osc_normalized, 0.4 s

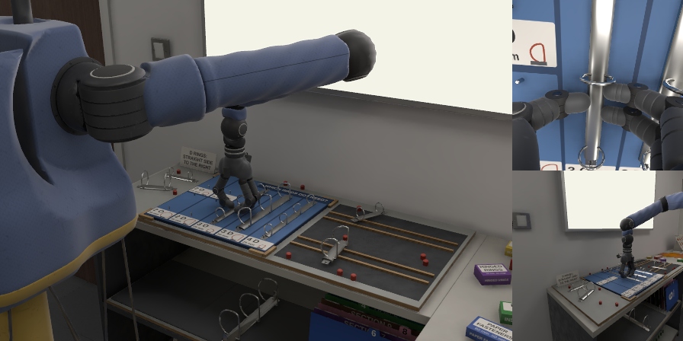R 639 -101 804, 0 0 -100, 1 -100 0, 12, tips 0 -20 159, 15 15 160, -15 15 160. Base. Camera -735 -1113 1599, 77 52 -36, 56 -83 -1

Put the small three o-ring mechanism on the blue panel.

[0.002, 0.000, 0.013, 0.000, 0.000, 0.000, 0.83, 0.000, -0.024, 0.010, 0.000, 0.024, 0.011, 0.000, 0.018, 0.002, 0.000, 0.000, 0.000]
